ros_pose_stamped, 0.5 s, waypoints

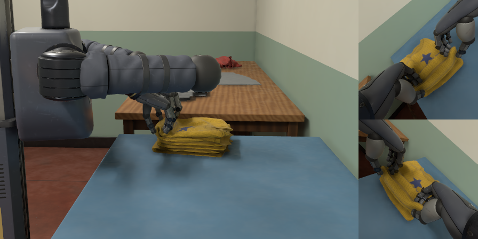R 338 110 70, 9 7 -99, 100 2 10, 19, tips 15 30 124, 21 64 126, 4 64 125, -12 63 121, -28 64 110. L 383 242 71, 2 -15 -99, -80 59 -10, 18, tips 15 -30 125, 21 -63 126, 4 -64 125, -13 -63 121, -28 -65 109. Base. Camera 97 -1288 438, 21 95 -23, 98 -21 0
right_pose: {position: {x: 0.3376, y: 0.1098, z: 0.0705}, orientation: {x: 0.699, y: 0.713, z: 0.059, w: 0.009}}
right_gripper: {position: 0.0195}
right_thumb: {thumb_x: 0.0153, thumb_y: 0.0296, thumb_z: 0.1244}
right_index: {index_x: 0.0210, index_y: 0.0640, index_z: 0.1255}
right_middle: {middle_x: 0.0042, middle_y: 0.0642, middle_z: 0.1250}
right_ring: {ring_x: -0.0124, ring_y: 0.0633, ring_z: 0.1215}
right_little: {little_x: -0.0280, little_y: 0.0638, little_z: 0.1095}
left_pose: {position: {x: 0.3832, y: 0.2422, z: 0.0706}, orientation: {x: 0.448, y: -0.891, z: 0.069, w: 0.024}}
left_gripper: {position: 0.0183}
left_thumb: {thumb_x: 0.0149, thumb_y: -0.0301, thumb_z: 0.1247}
left_index: {index_x: 0.0210, index_y: -0.0631, index_z: 0.1256}
left_middle: {middle_x: 0.0039, middle_y: -0.0637, middle_z: 0.1253}
left_ring: {ring_x: -0.0127, ring_y: -0.0627, ring_z: 0.1211}
left_little: {little_x: -0.0280, little_y: -0.0650, little_z: 0.1094}
base: {forward: 0.0000, left: 0.0000, turn_left: 0.000}

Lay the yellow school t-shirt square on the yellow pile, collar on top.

right_pose: {position: {x: 0.3294, y: 0.1104, z: 0.0715}, orientation: {x: 0.700, y: 0.712, z: 0.040, w: -0.027}}
right_gripper: {position: 0.0318}
right_thumb: {thumb_x: 0.0149, thumb_y: 0.0232, thumb_z: 0.1242}
right_index: {index_x: 0.0210, index_y: 0.0701, index_z: 0.1250}
right_middle: {middle_x: 0.0042, middle_y: 0.0708, middle_z: 0.1250}
right_ring: {ring_x: -0.0123, ring_y: 0.0706, ring_z: 0.1213}
right_little: {little_x: -0.0280, little_y: 0.0730, little_z: 0.1094}
left_pose: {position: {x: 0.3768, y: 0.2464, z: 0.0722}, orientation: {x: 0.450, y: -0.891, z: 0.038, w: 0.053}}
left_gripper: {position: 0.0319}
left_thumb: {thumb_x: 0.0150, thumb_y: -0.0232, thumb_z: 0.1245}
left_index: {index_x: 0.0211, index_y: -0.0702, index_z: 0.1256}
left_middle: {middle_x: 0.0039, middle_y: -0.0700, middle_z: 0.1253}
left_ring: {ring_x: -0.0125, ring_y: -0.0710, ring_z: 0.1212}
left_little: {little_x: -0.0278, little_y: -0.0730, little_z: 0.1094}
